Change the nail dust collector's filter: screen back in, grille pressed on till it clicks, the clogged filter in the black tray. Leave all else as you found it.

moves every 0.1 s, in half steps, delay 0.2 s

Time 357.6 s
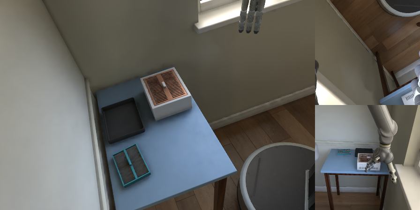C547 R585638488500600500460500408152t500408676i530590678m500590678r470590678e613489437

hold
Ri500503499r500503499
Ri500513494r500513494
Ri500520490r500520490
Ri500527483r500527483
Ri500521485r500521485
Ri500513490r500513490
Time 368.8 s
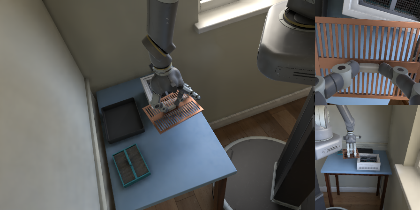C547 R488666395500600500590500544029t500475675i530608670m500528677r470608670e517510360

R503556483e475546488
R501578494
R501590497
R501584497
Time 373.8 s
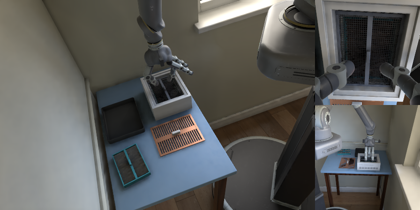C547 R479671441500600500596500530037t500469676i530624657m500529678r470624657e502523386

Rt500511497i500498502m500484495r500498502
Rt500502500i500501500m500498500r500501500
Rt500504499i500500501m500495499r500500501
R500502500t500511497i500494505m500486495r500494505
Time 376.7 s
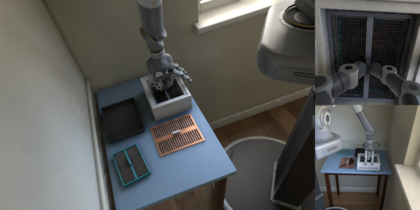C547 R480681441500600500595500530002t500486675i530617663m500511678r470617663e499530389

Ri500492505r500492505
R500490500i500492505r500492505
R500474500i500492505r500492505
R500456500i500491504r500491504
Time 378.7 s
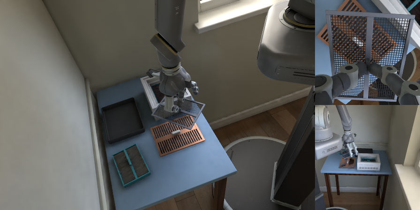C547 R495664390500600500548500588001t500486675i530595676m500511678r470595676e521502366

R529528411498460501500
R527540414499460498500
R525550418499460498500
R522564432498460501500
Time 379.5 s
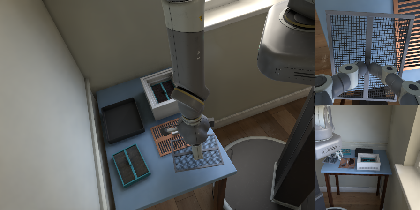C547 R506682354500600501487499599001t500486675i530595676m500511678r470595676e514515358

R499538498497488499500
R500522500
hold
hold
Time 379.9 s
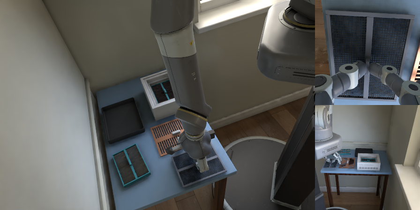C547 R507695351501600500470500595001t500486675i530595676m500511678r470595676e505528362

R498500501500500500500
hold
hold
R501500502
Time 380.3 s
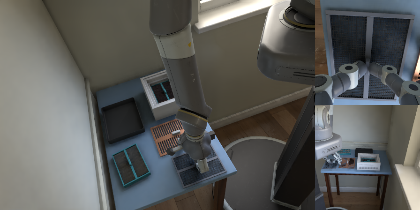C547 R507696351500600500470500595001t500486675i530595676m500511678r470595676e505529363

R501500502501500502500t500506498i500499501m500489496r500499501
Rt500502499i500499500m500496499r500499500
R500500500t500499500i500500499m500501500r500500499
Rt500498500i500501500m500502500r500501500
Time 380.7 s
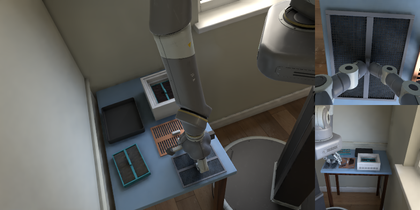C547 R507696351500600500470500595002t500486675i530595676m500511678r470595676e504529363

Rt500497500i500501500m500503500r500501500
Rt500496500m500504500
Rt500491500i500514493m500509500r500514493
Rt500490500i500517491m500507500r500517491
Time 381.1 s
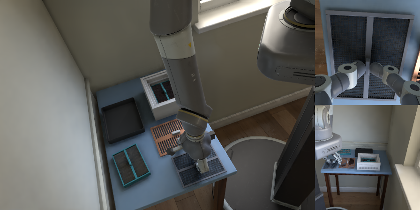C547 R507696351500600500470500595006t500484675i530596675m500514678r470596675e505529363

Rt500490501i500516490r500516490
Rt500493501i500515489r500515489
Ri500512490r500512490
R500500500t500499500i500509493m500498499r500509493
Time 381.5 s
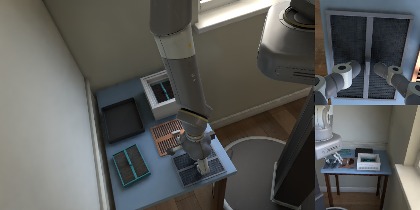C547 R507696351500600500470500595022t500475675i530611667m500521678r470611667e505529363

R500494500t500505499i500501499m500492498r500501499
R500476500500502500500t500509498i500495504m500487496r500495504
R499456503500506500500t500510497i500492506m500488495r500492506
R499436513500518500500t500500501i500504497m500507502r500504497
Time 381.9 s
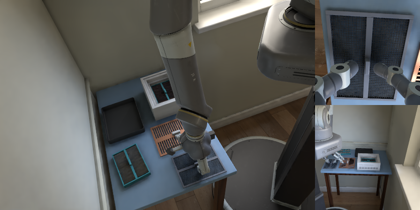C547 R507696351500600500470500595022t500473675i530623658m500519677r470623658e505528363

R493426526500532500500i500506495r500506495
R485428546500540500500i500506495r500506495
R480436567501542497500
R475450582501542497500
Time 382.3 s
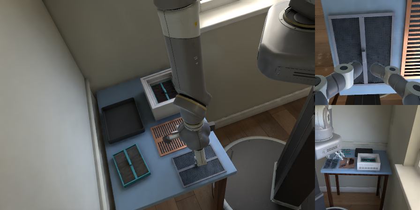C547 R506682354499600500484500599015t500478675i530622659m500517677r470622659e512515362

R473464588500544500500
R472476598502544499500
R469484601502544499500
R468490596500544500500
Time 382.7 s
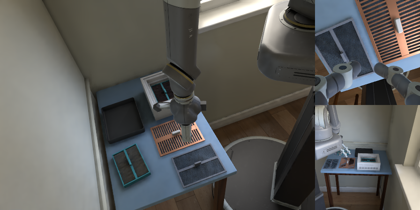C547 R501671371500600500517500599020t500477676i530624657m500521678r470624657e519505364

R469494598500542500500
R472498601502542499500
R470500599503544501500
R469502598501544502500
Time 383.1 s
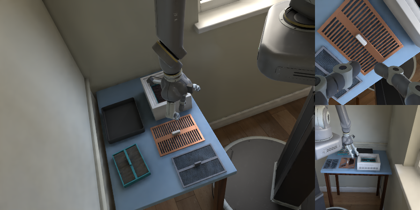C547 R494668393500600499549501587021t500477676i530624657m500521678r470624657e516505371

R468502596500542500500
R470502599500542500500e473536521
R469504598501544502500e472538523
R471506589503540501500e472538531
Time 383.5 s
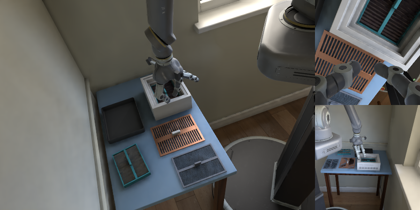C547 R487668415500600500575500566021t500477676i530624657m500521678r470624657e510511377

R474508583502536499500e474536530
R480512564500528500500e479534526
R486514541501520502500e485528520
R495510521501510502500e492514510
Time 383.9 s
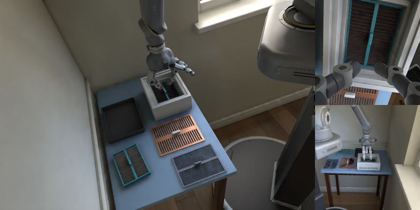C547 R481669436501600500592499539021t500477676i530624657m500521678r470624657e504520383

hold
R500500500
hold
R500502500
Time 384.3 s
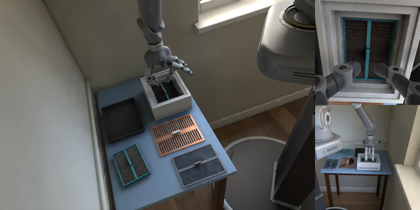C547 R480672441500600500595500530021t500477676i530624657m500521678r470624657e502524386

R500518500
R500536500
R500550500
R502552499
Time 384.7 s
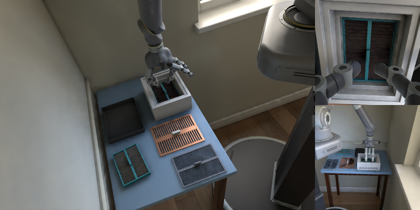C547 R479674441500600500595500530021t500477676i530624657m500521678r470624657e501525387

R502542499
R500526500
R500512500
hold
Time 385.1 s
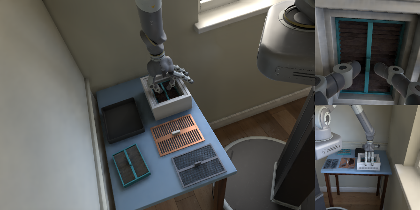C547 R479685441500600500595500530021t500477676i530624657m500521678r470624657e498532390

hold
Rt500503500m500496500
Rt500504500
Rt500504500m500496500
Rt500504500m500496500
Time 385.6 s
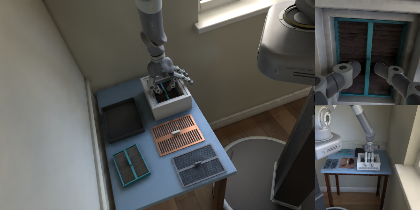C547 R479685441500600500595500530020t500477676i530624657m500520678r470624657e498533390

Rt500504500m500496500
Rt500504500m500495500
Rt500504500m500495500
Rt500504500m500501500
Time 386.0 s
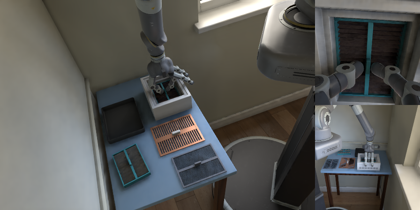C547 R479685441500600500595500530010t500482676i530624657m500515678r470624657e498533390

Rt500504500m500501500
Rt500501499m500495498r500500501
Rt500504498i500496504m500489496r500496504
Rt500507497i500493506m500484494r500493506
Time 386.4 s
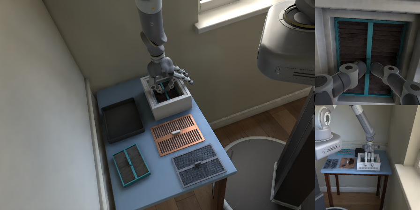C547 R479685441500600500595500530005t500486676i530624657m500514678r470624657e498533390

Rt500508496i500493506r500493506
R500500500t500509496i500492506r500492506
Ri500492506r500492506
Ri500492506r500492506
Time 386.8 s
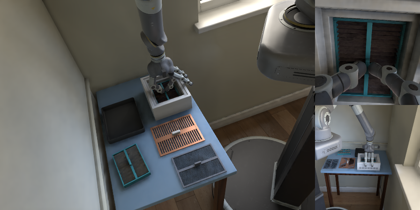C547 R480685441500600500595500530001t500486675i530618663m500511678r470618663e498533390

Ri500492505r500492505
Ri500505496r500504497
Ri500506496r500506496
Ri500506496
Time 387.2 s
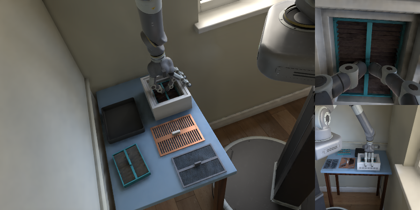C547 R480685441500600500595500530001t500486675i530610668m500511678r470611668e498533390

Ri500506495r500506496
Rr500502498
Ri500506495r500502498
Ri500506495
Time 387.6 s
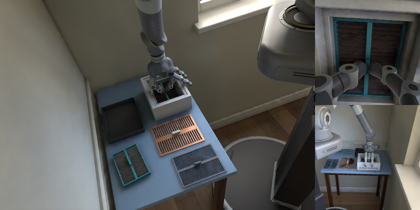C547 R480685441500600500595500530001t500486675i530618662m500511678r470618663e498533390

hold
hold
hold
R500482500
R500460500
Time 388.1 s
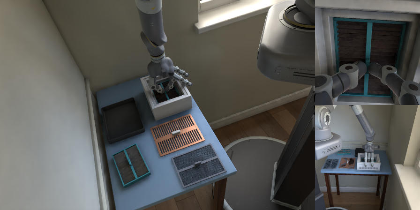C547 R480685441500600500595500530001t500486675i530624657m500511678r470616664e498533390

R500438500i500502498r500503498
R500424500
R496430498i500501499
R486444493r500502498
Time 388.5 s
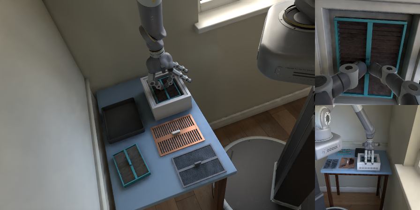C547 R479677441500600500595500530001t500486675i530625656m500511678r470616664e500527388

R464464483r500502498
R441480473r500503498
R419492463
R409496458
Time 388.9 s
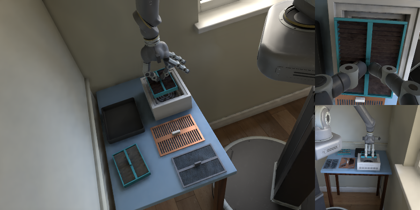C547 R476664439500600500595500530001t500486675i530626655m500511678r470619662e504519383

R405496456
R402498455
R402506455
R405512456
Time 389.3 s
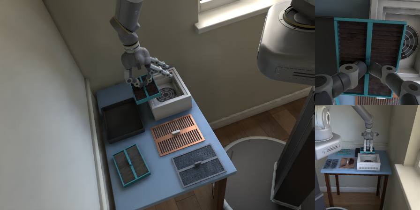C547 R456663430501600500595499530001t500486675i530626655m500511678r470621660e502527375

R408524456
R413538460
R430556468
R449568479
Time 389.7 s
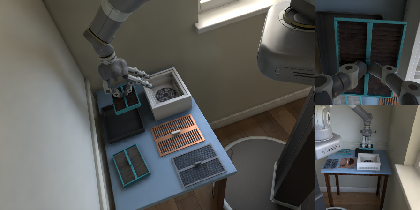C547 R434666420501600500595499530001t500486675i530626655m500511678r470621660e498540372

R472564490
R489550498
R498526501
hold
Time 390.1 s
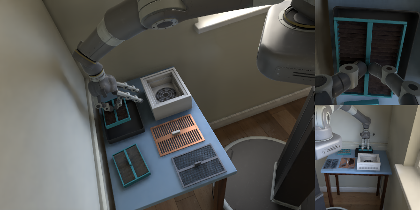C547 R423679415502600500595498530001t500486675i530626655m500511678r470621660e495557374

hold
hold
R504512502
R507526503
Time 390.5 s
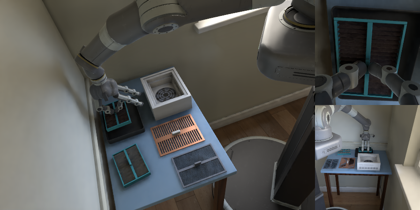C547 R422683415500600500595500530001t500486675i530626655m500511678r470621660e494559375

R505534504
R502532503
R503526501
R500516500
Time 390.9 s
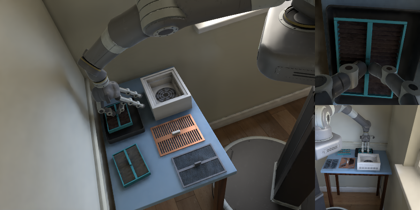C547 R423688415500600500595500530001t500486675i530626655m500511678r470621660e494562376

R500510500
hold
hold
Rt500506497m500490496r500502498
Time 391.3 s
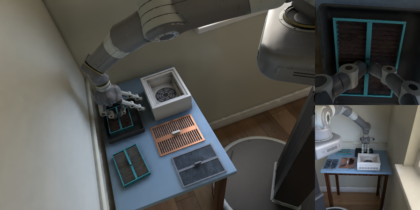C547 R423692415500600500595500530001t500486675i530626655m500511678r470621660e494566377

Rt500502499m500497499r500501499
R500500500t500499500m500501500r500500501
Rt500498500m500502500
Rt500497500m500503500
Rt500496500m500504500
Rt500492500i500499501m500508500r500503497
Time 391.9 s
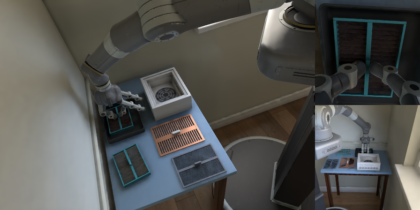C547 R423692415500600500595500530005t500485675i530626655m500513678r470621661e494565377

Rt500492501r500504496
Rr500505496
hold
Rt500497500
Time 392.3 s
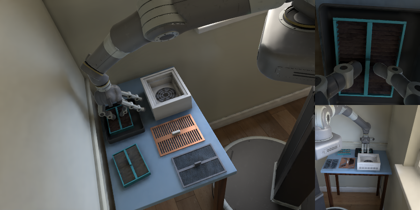C547 R423692415500600500595500530019t500478675i530625656m500520678r470619662e494565377

R500498500r500504496
R500494500t500497501
R500478500t500500501
R502464496t500501500r500505496e503476483
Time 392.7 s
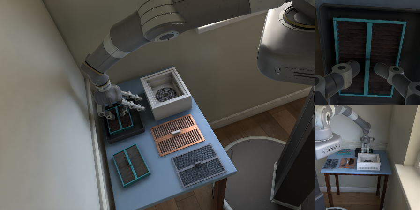C547 R423692415500600500595500530023t500475676i530625656m500522678r470622659e494565377

R507466478500498500500
R514476457r500503497
R520484436500496500500t500501500
R524488421500494500500
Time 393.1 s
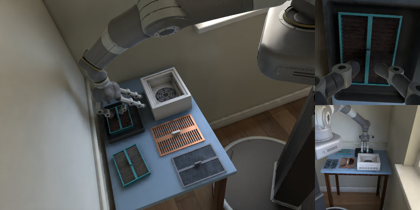C547 R424685412500600500595500531023t500475676i530625656m500522678r470625657e495560373

R527494412502494499500
R528496409502494499500
R528498406499494498500
R528500406499492498500
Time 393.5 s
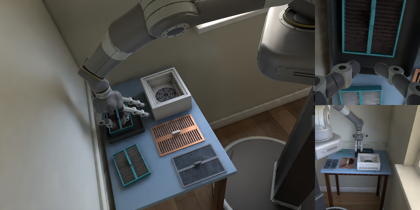C547 R430683394499600500594501535022t500476676i530625656m500522678r470625656e499553361

R530500408500494500500
R528500409500494500500
R527500414501494497500
R525500426502494499500
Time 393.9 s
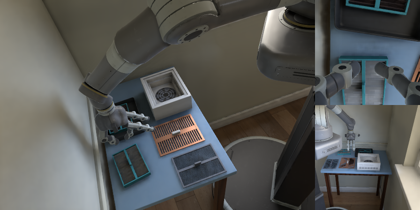C547 R436683373499600500592501539022t500476676i530625656m500522678r470625656e505549348

R517500440500496500500
R513500458
R507500478499498498500
hold
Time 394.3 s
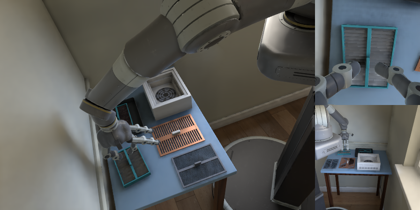C547 R440683358500600501590500543022t500476676i530625656m500522678r470625656e512548338

hold
hold
R501514502
R503528501
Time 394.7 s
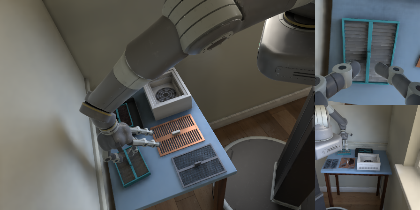C547 R441683356500600500590500543022t500476676i530625656m500522678r470625656e512548337

R503538501
R503536501
R503528501
R500520500499502503500
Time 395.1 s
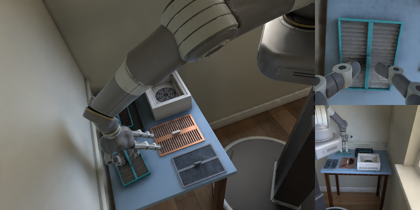C547 R441689356501600500590499543022t500476676i530625656m500522678r470625656e511552337

R500510500
R501502502500500500500
hold
hold
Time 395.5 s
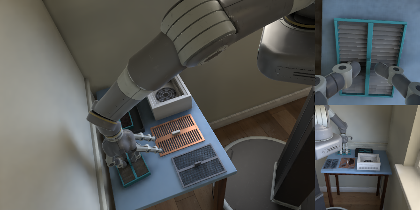C547 R442693356500600500590500543022t500476676i530625656m500522678r470625656e511555338

Rt500505500m500495500
hold
Rt500505500m500495500
Rt500505500m500495500
Rt500505500m500495500
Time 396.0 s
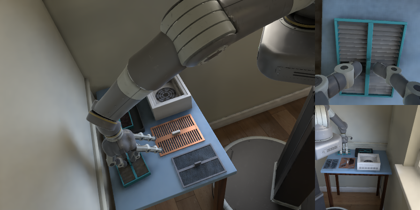C547 R441693356500600500590500543015t500480676i530625656m500518678r470625656e511555338

Rt500505500m500495500
Rt500505500m500499500
Rt500505500
Rt500505500
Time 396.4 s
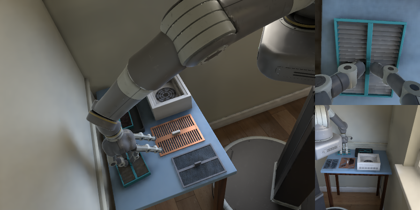C547 R442693356500600500590500543005t500484676i530625656m500513678r470625656e511555338

Rt500502499i500499501m500495498r500499501
Rt500504498i500494505m500488496r500495505
Rt500508496i500493506m500483493r500493506
Ri500493506r500493506
Rt500509496i500492506r500492506
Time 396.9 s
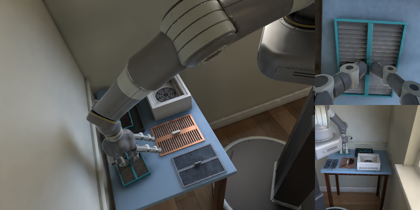C547 R442693356500600500590500543003t500487676i530624658m500513678r470624658e511555338

Ri500492506r500492506
Ri500492506r500492506
Ri500492505r500492505
Ri500506496r500506496
